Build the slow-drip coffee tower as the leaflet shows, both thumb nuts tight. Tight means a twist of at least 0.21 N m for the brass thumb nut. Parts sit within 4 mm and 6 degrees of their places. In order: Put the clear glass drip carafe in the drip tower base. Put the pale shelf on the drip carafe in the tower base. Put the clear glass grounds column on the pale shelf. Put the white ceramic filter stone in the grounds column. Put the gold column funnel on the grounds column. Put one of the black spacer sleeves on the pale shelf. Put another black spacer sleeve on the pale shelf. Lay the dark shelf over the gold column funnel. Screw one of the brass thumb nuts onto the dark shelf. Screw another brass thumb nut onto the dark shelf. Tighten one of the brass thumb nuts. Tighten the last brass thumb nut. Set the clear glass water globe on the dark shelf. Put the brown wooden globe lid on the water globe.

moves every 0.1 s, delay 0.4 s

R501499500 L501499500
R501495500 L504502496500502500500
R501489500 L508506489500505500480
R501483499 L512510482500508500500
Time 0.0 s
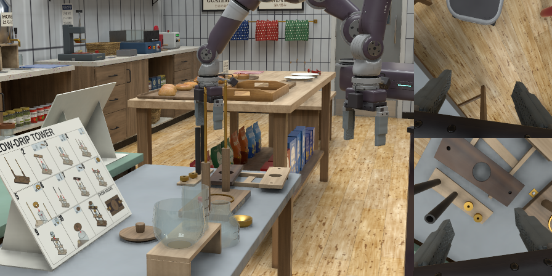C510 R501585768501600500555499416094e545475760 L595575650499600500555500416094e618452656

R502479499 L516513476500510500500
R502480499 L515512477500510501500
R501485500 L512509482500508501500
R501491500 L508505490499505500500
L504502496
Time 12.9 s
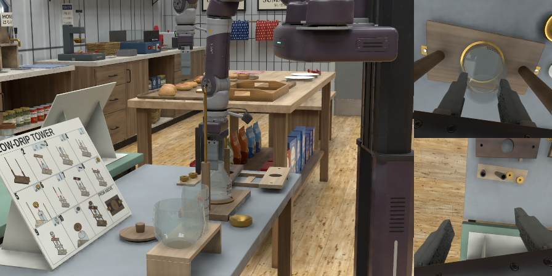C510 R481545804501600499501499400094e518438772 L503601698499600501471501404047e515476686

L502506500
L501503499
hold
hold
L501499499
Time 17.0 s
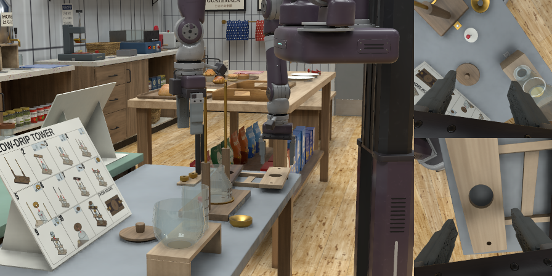C510 R556618769500600499403500522084e555491776 L487565627499600501542501409080e504440627

Re497500505 L503526455499483500500
L501527467499485500500
L500526479499488500500
L501521489499493501500
L501515495499497501500
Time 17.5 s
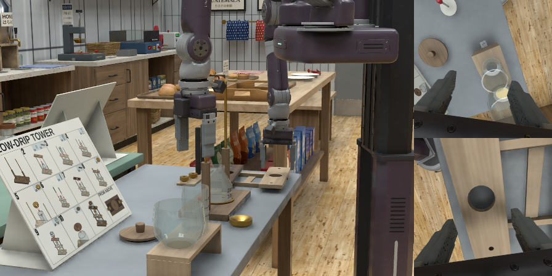C510 R556620769500600500403500523084e555493776 L490575600499600500568501427080e504449606

L501507498
L501502499500499500500
hold
hold
hold
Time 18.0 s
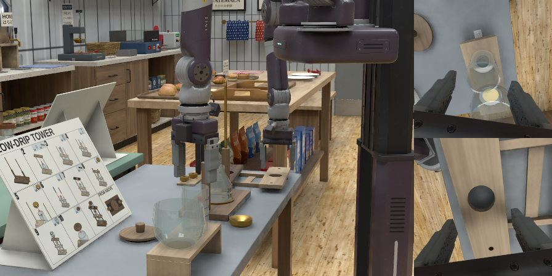C510 R556620769500600500403500523084e555493777 L490584594499600499577500436080e503459600

hold
R501499499
L501499501
R501499500
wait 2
R499504500
R498508500500501500500
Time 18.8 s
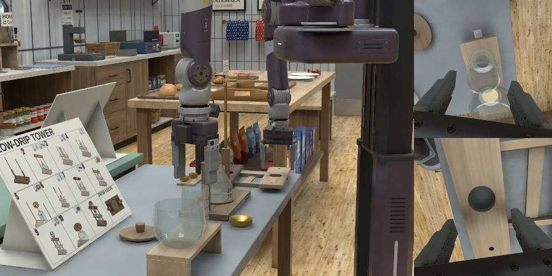C510 R556620769500600500403500523084e555493777 L490585594499600500577500436080e503459600

R499510500
R500510500
R500509499
R500507500500500500500
R501504500
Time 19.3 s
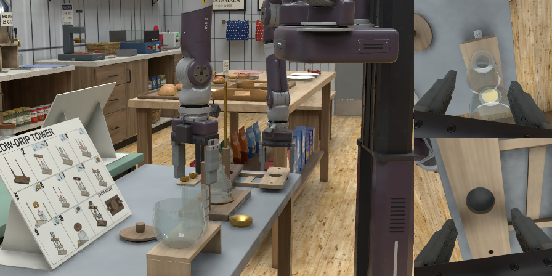C510 R556623769500600500403500524084e554496776 L490585594499600500577500436080e502459600

hold
hold
R500499500500500500477
hold
hold
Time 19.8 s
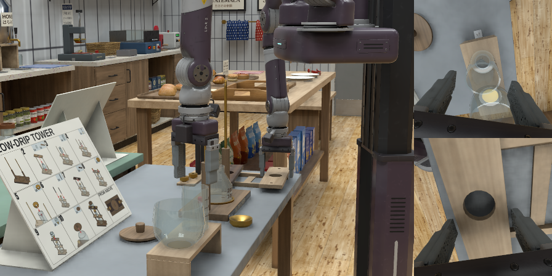C510 R556626769500600499403500524084e554499776 L490584595499600500577500436080e502459600

hold
hold
R501495500
R501491500
R501489500
R501490499
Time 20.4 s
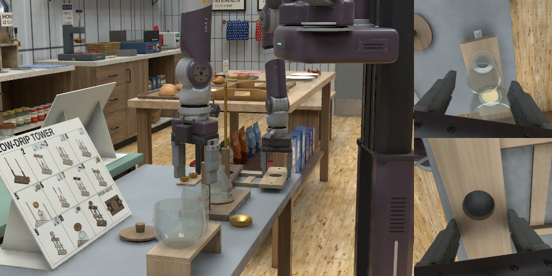C510 R555626769500600499403500524071e554499776 L490584595499600500577500436080e502459600

R501493499
hold
hold
R500499500
R500497500
